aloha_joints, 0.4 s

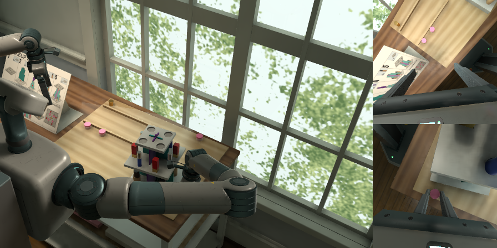R joints 101 64 -124 121 -88 59 127, 467 -320 36, -5 20 -98, 97 26 0, 33. L joints 102 68 -82 120 103 -98 9, 496 361 278, 7 -7 -99, -70 -71 0, 128. Torso joints 646. Base. Camera -517 -853 1372, 68 36 -64, 50 -86 5
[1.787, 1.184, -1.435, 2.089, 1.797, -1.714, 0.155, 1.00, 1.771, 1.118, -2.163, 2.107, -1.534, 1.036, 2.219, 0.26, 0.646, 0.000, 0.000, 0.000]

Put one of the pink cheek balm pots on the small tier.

[1.787, 1.185, -1.435, 2.089, 1.797, -1.714, 0.155, 1.00, 1.802, 1.129, -2.149, 2.121, -1.507, 1.070, 2.218, 0.19, 0.646, 0.000, 0.000, 0.000]
